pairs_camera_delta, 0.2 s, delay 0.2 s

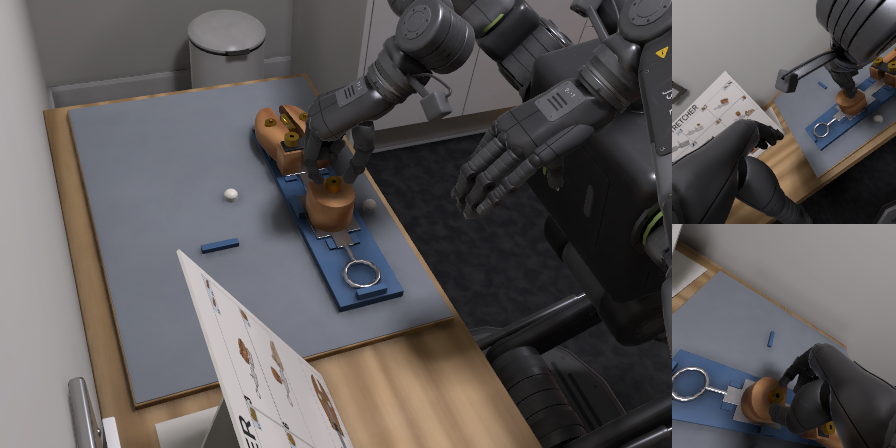R -2 -64 944, -8 71 70, -99 4 -16, 13, tips 15 27 125, 15 67 125, 6 44 74, -10 40 66, -22 39 59. L 192 -42 796, -9 71 70, 95 -15 27, 96, tips 15 12 123, 21 -106 124, 4 -106 125, -13 -107 122, -28 -104 102. Camera 718, 9 -71 -70

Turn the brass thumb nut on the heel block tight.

R: position x=-1 y=+6 z=+8 rotation rx=+1.8 ry=-16.8 rz=-16.0 grip=+1 thumb thumb_x=+0 thumb_y=+0 thumb_z=+0 index index_x=+0 index_y=+0 index_z=+0 middle middle_x=+0 middle_y=+0 middle_z=+0 ring ring_x=+0 ring_y=+0 ring_z=-1 little little_x=+0 little_y=+0 little_z=+0 | L: position x=-1 y=+0 z=+1 rotation rx=-0.1 ry=+0.0 rz=-0.1
